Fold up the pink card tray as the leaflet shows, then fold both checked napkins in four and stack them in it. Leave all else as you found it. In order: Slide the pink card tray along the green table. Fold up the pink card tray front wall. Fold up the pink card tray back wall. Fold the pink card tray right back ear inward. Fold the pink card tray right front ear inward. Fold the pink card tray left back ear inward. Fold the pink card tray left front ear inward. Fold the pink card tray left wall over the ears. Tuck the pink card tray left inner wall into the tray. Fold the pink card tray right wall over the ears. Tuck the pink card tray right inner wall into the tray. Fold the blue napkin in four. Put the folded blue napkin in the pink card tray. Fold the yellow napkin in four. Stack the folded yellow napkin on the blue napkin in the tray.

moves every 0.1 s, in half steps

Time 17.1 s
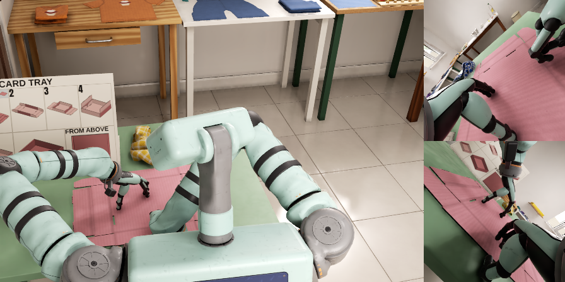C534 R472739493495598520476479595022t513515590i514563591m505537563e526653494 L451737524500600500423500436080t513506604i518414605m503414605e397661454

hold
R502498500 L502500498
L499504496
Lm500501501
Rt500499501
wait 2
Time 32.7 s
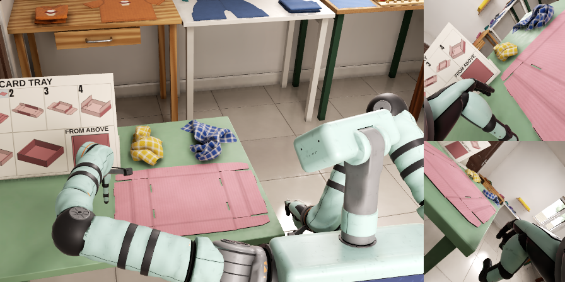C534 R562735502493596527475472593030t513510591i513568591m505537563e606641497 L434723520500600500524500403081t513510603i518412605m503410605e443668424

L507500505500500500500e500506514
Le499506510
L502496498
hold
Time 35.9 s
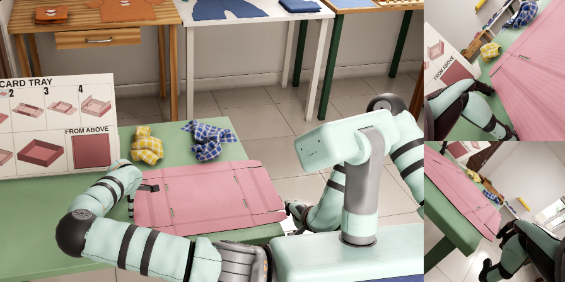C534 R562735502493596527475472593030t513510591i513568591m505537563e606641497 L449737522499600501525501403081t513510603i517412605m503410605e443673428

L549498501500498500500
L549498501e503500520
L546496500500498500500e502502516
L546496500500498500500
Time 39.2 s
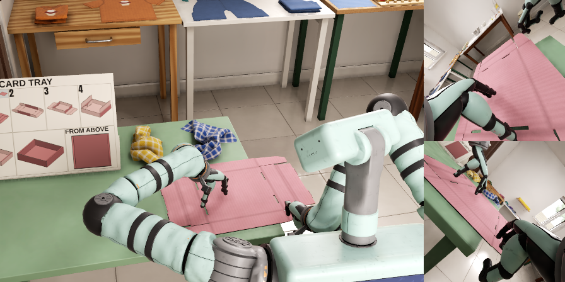C534 R562735502493596527475472593030t513510591i513568591m505537563e606641497 L511733525500600499427499432075t513506605i518420607m503416605e450683452

L543496502500530500500
L526496500502518500500
hold
hold
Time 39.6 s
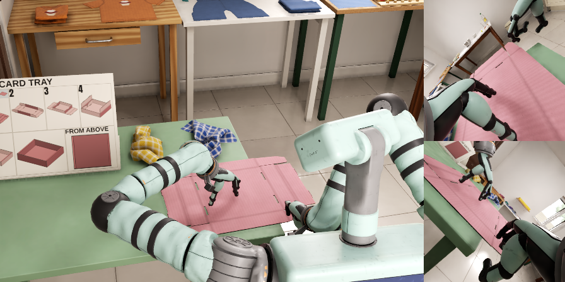C534 R562735502493596527475472593030t513510591i513568591m505537563e606641497 L517733526500600500418500443075t513506605i518420607m503416605e453685456

hold
B504500500
B514500500
B524500500
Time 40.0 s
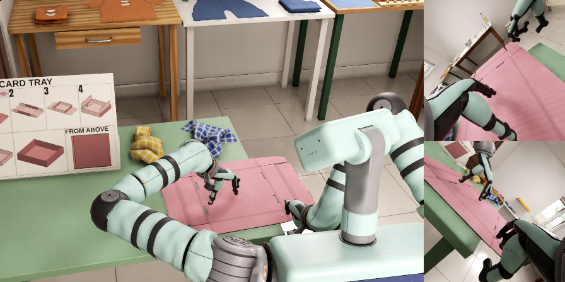C534 R562734503493596528475471593030t513510591i513568591m505537563e606641500 L516732527500600501418500443075t513506605i518420607m503416605e452685459

L501504506498500500500 B525500500
B517500500
hold
hold
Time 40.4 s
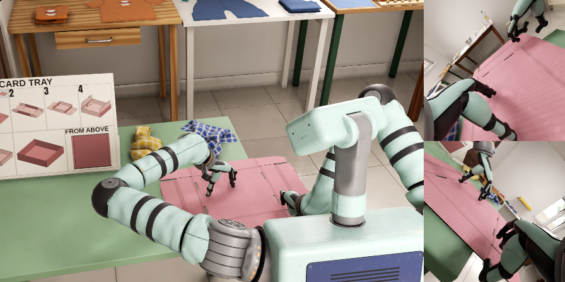C534 R560736514493596526475473593030t513510591i513568591m505537563e604641507 L515734537500600499418499443075t513506605i518420607m503416605e451685466

L504488487
hold
hold
hold
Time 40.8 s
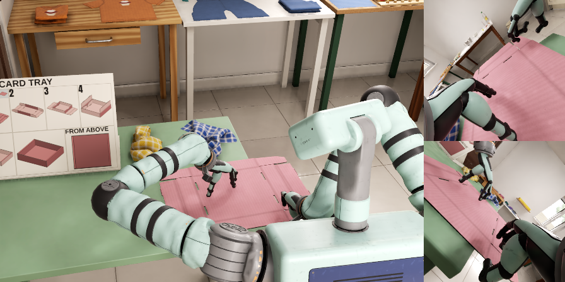C534 R561735512493596527475472593030t513510591i513568591m505537563e604642507 L515733535500600500418500443075t513506605i518420607m503416605e451685466

hold
hold
hold
hold
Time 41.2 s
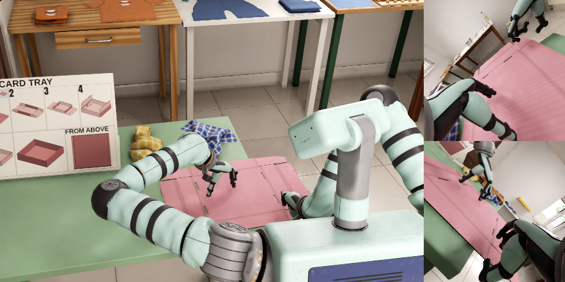C534 R561735511493596527475472593030t513510591i513568591m505537563e604641507 L515732535500600500418500443075t513506605i518420607m503416605e451685466

R501508504e492500497 L502504500
R499518506e481502495 L502512500
R497520506500498500500e479508495 L502514500
R497516506e481502493 L502510500
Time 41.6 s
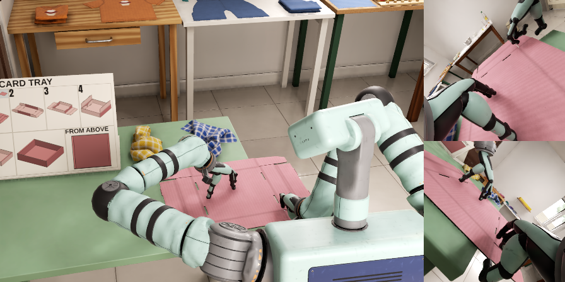C534 R560739513493596527475472593030t513510591i513568591m505537563e601642505 L515735536500600500418500443075t513506605i518420607m503416605e451686466

R500510502e487502496 L502506498
hold
Li500495498
hold
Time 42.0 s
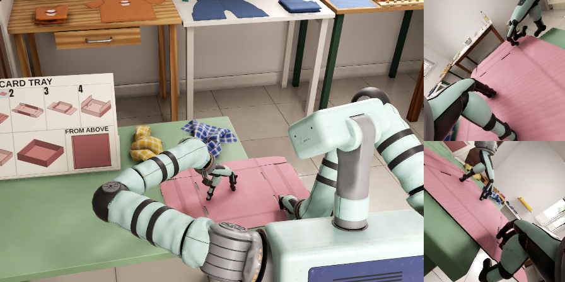C534 R560740513492596527474472593030t513510591i513568591m505537563e599642504 L515736536500600500418500443076t513506605i517419607m503416605e451687466

Li500495498
Li500495497
R502496498 Li500495497
Li500498498m500499500
Li500499500
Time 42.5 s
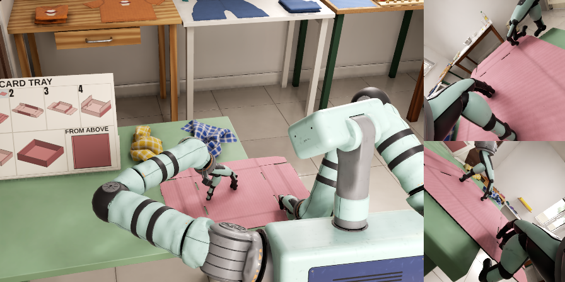C534 R560740513493596527474472593030t513510591i513568591m505537563e599642504 L515736536500600500418500443078t513506605i517415604m503416605e451687466

R502496498 Li500501501
hold
hold
L502500500
L502508500
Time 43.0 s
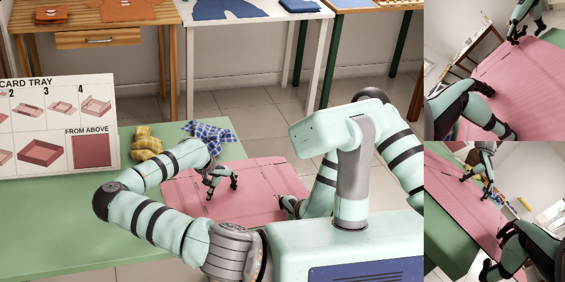C534 R560740513493596527474472593030t513510591i513568591m505537563e599642504 L515736536500600500418500443078t513506605i517416605m504416605e451687466

L502510498
L502510498
L502510500
L502512500
hold
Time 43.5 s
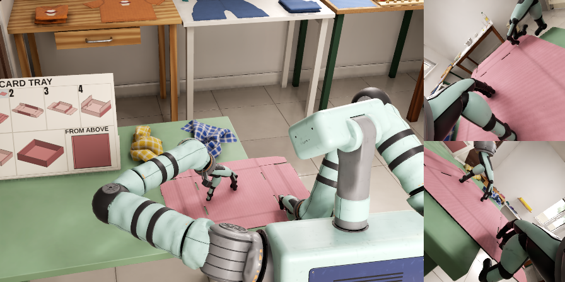C534 R560740513493596527474472593030t513510591i513568591m505537563e599642504 L515737536501600501418501443078t512507604i517416605m503416604e451687466

Lm501499502
Lt501499500
hold
Lt501498500m500498502
L502512498496500503500
hold
R500500502
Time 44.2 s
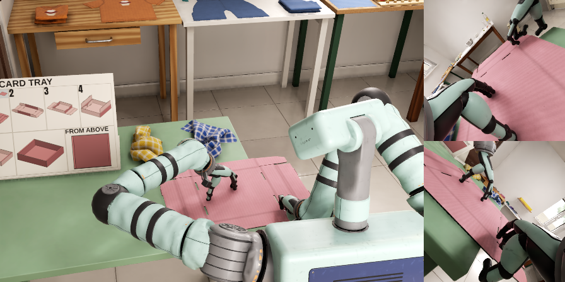C534 R560740513493596527474472593030t513510591i513568591m505537563e599642504 L515737536501600502418502443078t513507604i517416605m504416605e451688466

R499506508498500500500 Lt500498501
R498506514
R499502518 Lm500497501
R496496517 Lt501497501
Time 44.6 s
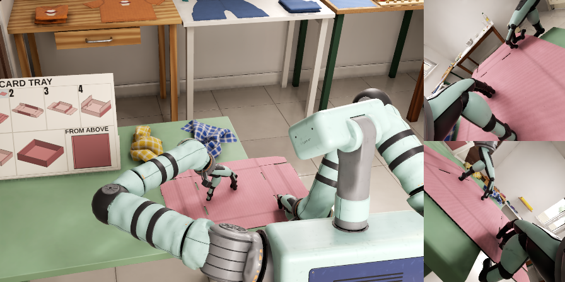C534 R559741516493596526474473593030t513510591i513568591m505537563e600643506 L515737536501600502418502443078t512506604i517416605m504416605e451688466

R496488513
R499482508
R501480504
R501478504
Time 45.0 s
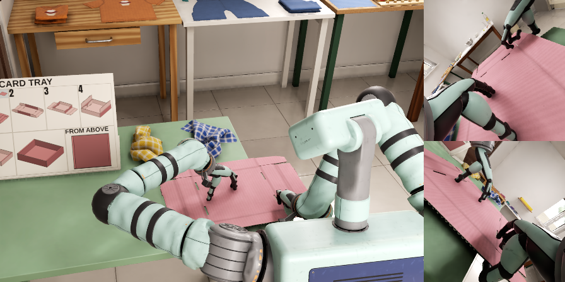C534 R558739518492596526474473593031t512509591i513568591m505537563e602641505 L515737536501600502418502443077t513506605i517416605m503416605e451688466

R499474506
R499472508t501502499
R497472508
R497478508 Lm501497501
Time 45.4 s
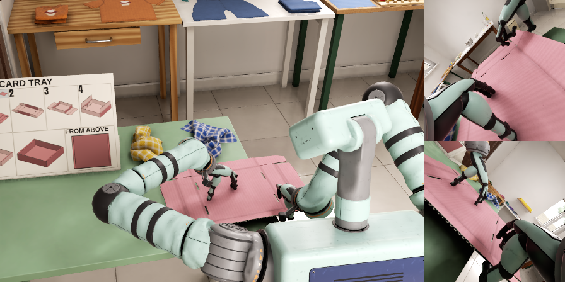C534 R558734519492596527474472593031t512508592i513568591m505537563e605638505 L515736536501600501418502443077t513505605i517416605m503415605e451687466

Rt502503498 Lt500499500
hold
Rt502503497
hold
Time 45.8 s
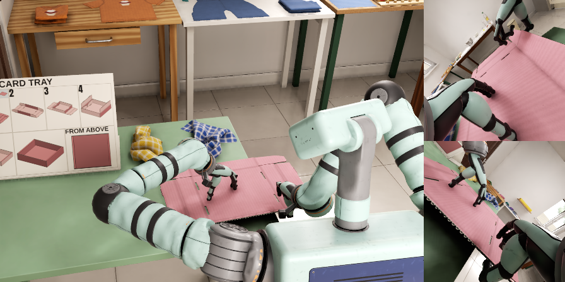C534 R558734520492596527474472593030t512510591i513568591m505537563e606637505 L515737536501600501418502443077t513505605i517416605m503415605e451687466

hold
hold
hold
Lm502497501
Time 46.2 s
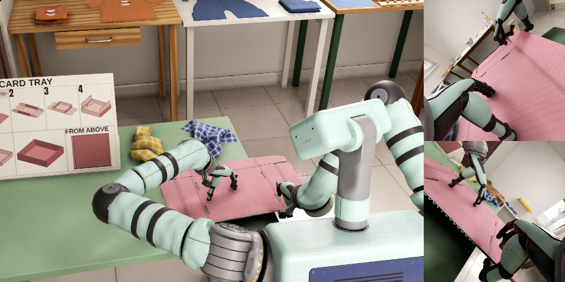C534 R558733520492596527474472593029t513511591i513568591m505537563e606637505 L515737536501600501418502443077t513505605i517416605m503415605e451687466

L502516498
L502520498t500499500
Rt501500498 Lt499500500
hold
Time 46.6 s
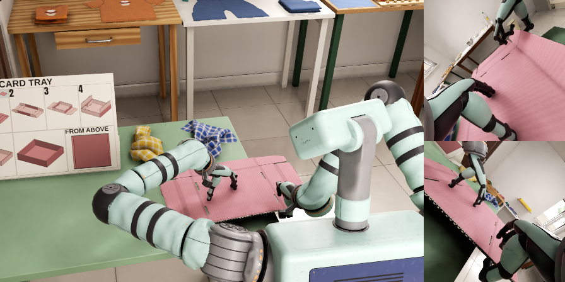C534 R558733520492596527474472593029t513511590i513568591m505537563e606637505 L515737536501600502418502443078t513506605i517416605m503415605e451688466

Lm502498501
hold
Rt501499499
hold
R498494500 Lm502497502
R486496498 L499520496
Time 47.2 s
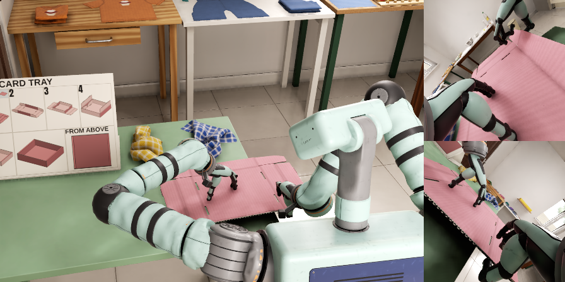C534 R557733520492596527474472593030t513510591i513568591m505537563e606637505 L515737536501600502418502443078t513506604i517416605m503416605e451688466

R473496494t500500499
R467496492
R467496494
R465496495
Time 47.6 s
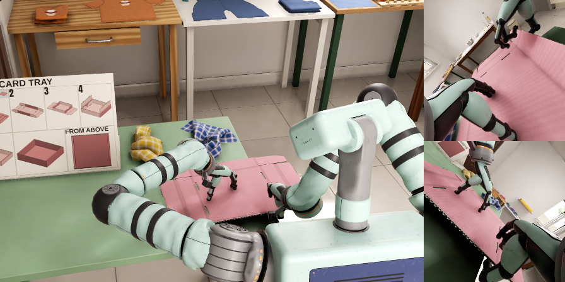C534 R551733518493596526474473593030t512510591i513568591m505537563e601638503 L515737536501600502418502443078t513505605i517416605m503415606e451688466

R465496493
R467494492 Lm502498501
R467494494
R467494492 Lt499501500
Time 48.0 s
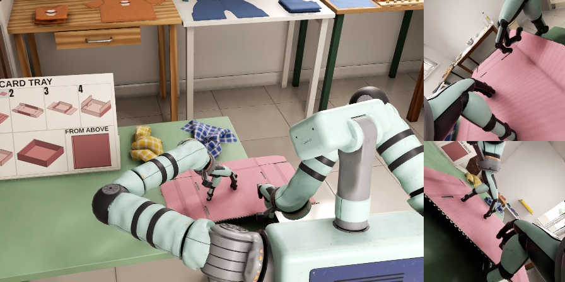C534 R543733516493596526474473593030t512510591i513568591m505537563e596640501 L515737536501600502418502443078t513505605i517416605m503415606e451688466

R465494493
R467492496t502501498
R469490498 Lm502498501
R472490500e492508499
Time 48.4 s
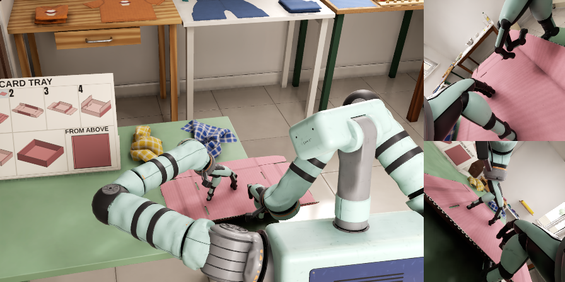C534 R536732515493596526474473593030t513510591i513568591m505537563e592641499 L515737536501600502418502443078t513506605i517416605m503415605e451688466

R472488502e497514506 Lm502498500
R479486509e503508508
R488486518t502501499e504498501
R491486521
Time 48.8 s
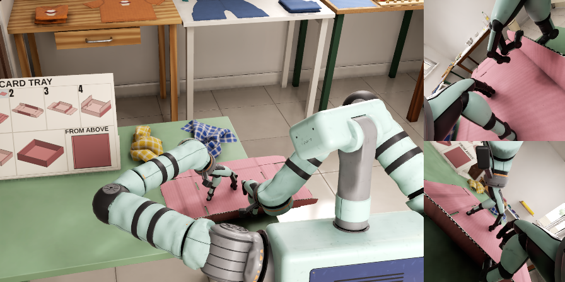C534 R533730517492596526474473593030t513510591i513568591m505537563e592642500 L515737536501600502418502442078t512506605i517416605m503415604e451688466

R493488523 Lm502499501
R496492517
Lt500501499m502499502
hold
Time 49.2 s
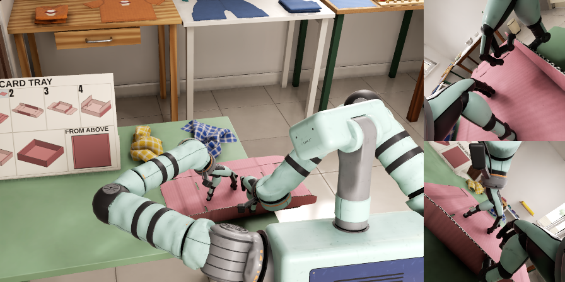C534 R532729519492596526474473593030t514510591i513568591m505537563e593642500 L515737536501600501418501442078t513506604i517416605m503415605e451688466

Rt500501499
R499498504
R493500511500500498500
R490502517500498498500t500501499 Lm502500502
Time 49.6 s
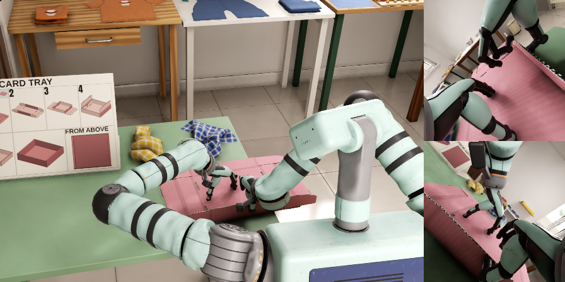C534 R531729521493596526474473593030t513510591i513568591m505537563e593642501 L515737536501600502418502443079t513506604i517416605m503415605e451688466

R491504521
R493504523 Lt500500501
R493504521
R495504519
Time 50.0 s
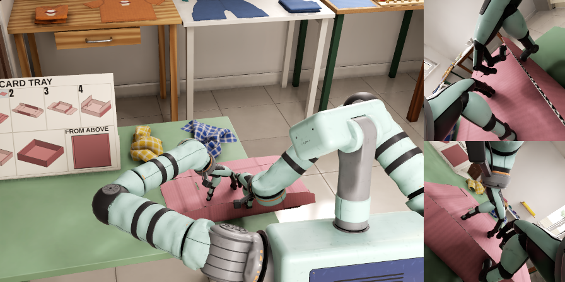C534 R530730524493596526473473592030t513510591i513568591m505537563e593644502 L515737536501600502418502443078t513506605i517416605m503415605e451688466

R498504514
hold
hold
Rt500501499
R502500500
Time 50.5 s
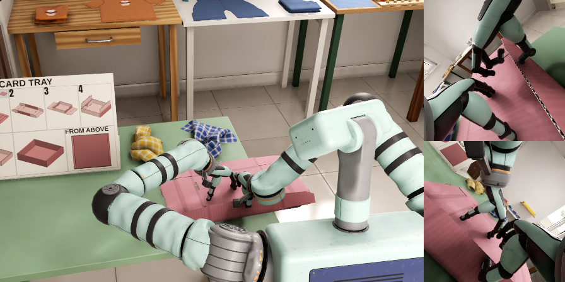C534 R529730525493596526473473592030t513510591i513568591m505537563e593644502 L515737536501600502418502443078t513506605i517416605m503415605e451688466

R505496489 Lm502500501
R509494479500500502500t499501499
R511498476
R509502477 Lm501501502
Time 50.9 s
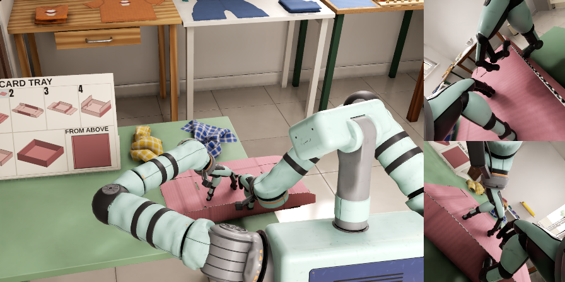C534 R531729521492596526473473592028t513511590i513568591m505537563e593642501 L515737536501600502418502443078t513506605i517416605m504415605e451688466

R509502479t500499499
R507502481
R504502487500500500500
Rt500498499 Lt500500499
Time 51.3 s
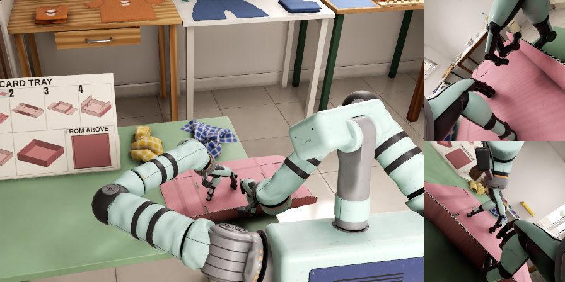C534 R532730517492596526473472592028t513511590i513568591m505537563e592642500 L515737536501600502418502443078t513506605i517416605m503415605e451688466

Rt500498500
hold
hold
Lm502501501
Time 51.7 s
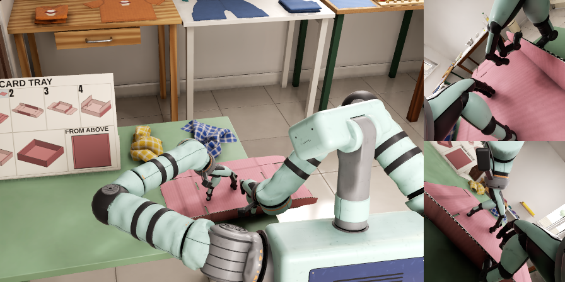C534 R532730517492596526473472592030t513510591i513568591m505537563e592642500 L515737536502600502418503443079t513507604i517416605m503415605e451688466

R502500502 Lt500499501
R503500504
hold
Lt500498501
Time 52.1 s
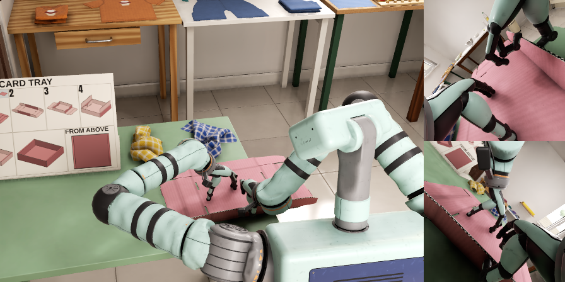C534 R532730517492596526473472592030t513509591i513568591m505537563e592642500 L515737536501600502418502443079t513506604i517416605m503415605e451688466

hold
hold
R501498510
R501496520
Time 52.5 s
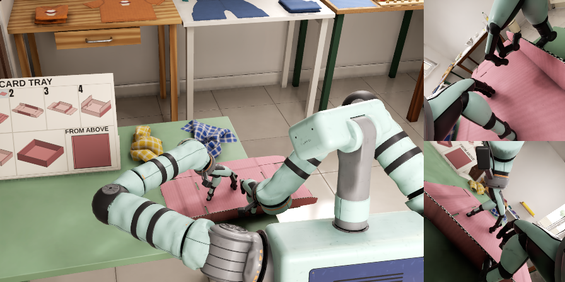C534 R532730518492596526473472592030t513509591i513568591m505537563e592642500 L515737536501600502418502443078t513506605i517416605m503415605e451688466

R504496528 Lm502502502
R510500531496500499500t499501499 Lt500499500
R513504535494500499500
R515506534492500499500
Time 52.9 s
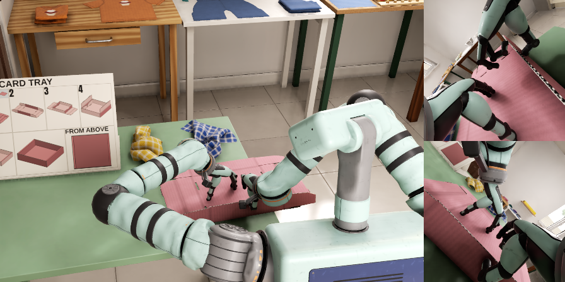C534 R533730523493597525473474593031t514509591i513568591m505537563e596643503 L515737536501600502418502443078t513506605i517416605m503415605e451688466

R519510534492500497500t498502499
R521514533492500497500
R520516530492500497500 Lm502503502
R520518526492500497500
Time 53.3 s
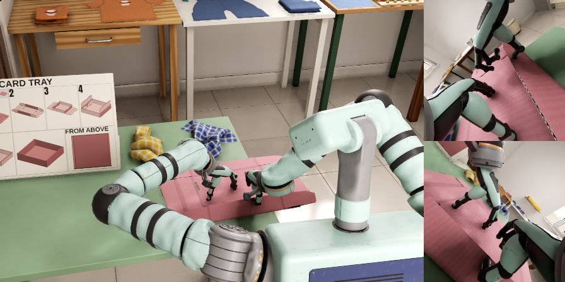C534 R537732529495598517473482595031t515509591i513568591m505537563e602644507 L515737536501600502418502443078t512505605i517416605m503414605e451688466

R518524526492500497500t496502499
R514528526494500499500 L502522500t501500500
R511526523498500498500t493503499
Rt492504499 L502524500t502501499m503505501
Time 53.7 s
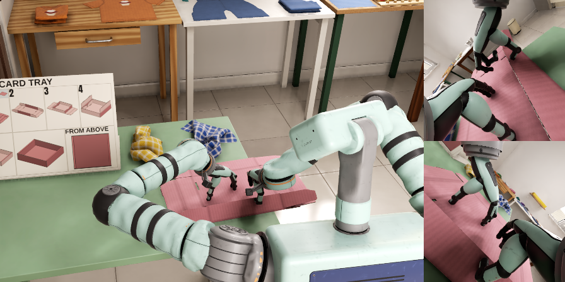C534 R539733531496599511473488595032t518508591i513568591m505537563e605646509 L515737535501600502418502442077t512504605i517416605m503414606e451688466

Lm503506501
Rt490505498 Lt502502500
R508520517 Lt503501500
R509508507506498501500t489506498 Lm504507501
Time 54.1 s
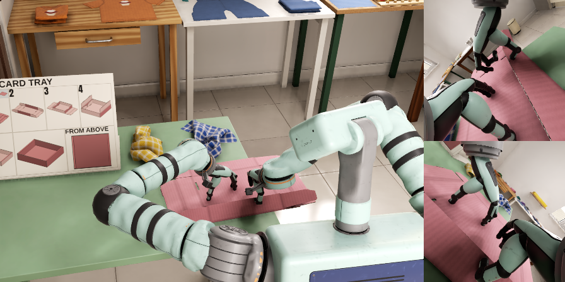C534 R539733531497599510473489596032t518508591i513568591m505537563e605646509 L515737536501600502418502442078t512505604i517416605m503414605e452688466

R509496495510498503500t488506498 Lt503501500m504507502
R510486484512500502500t490505498
R510482472512500502500
R509484464510498503500t497501499 L499520494
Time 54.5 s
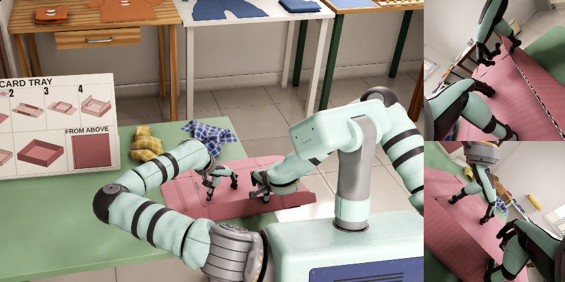C534 R541731528495598517473482595026t506514589i513568591m505537563e604642507 L515737536501600502418502443080t514508604i517416605m505417605e451688466

R511492462t499499500 Lt501497501
R511500464502500502500t501498500 L501520494t500497501m501504502
R510506468t502498501
R508510473t506497501 Lt500497501
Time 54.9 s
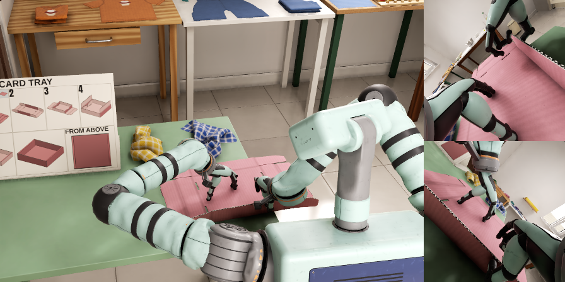C534 R543731520494598520473479594027t506513589i513568591m505537563e601640504 L515737536501600502418502443079t513507604i517416605m504416605e451688466

R507510479t507497501 L499522496
R507506489 Lt500497501m501504502
Lt500496501
Lm501504503
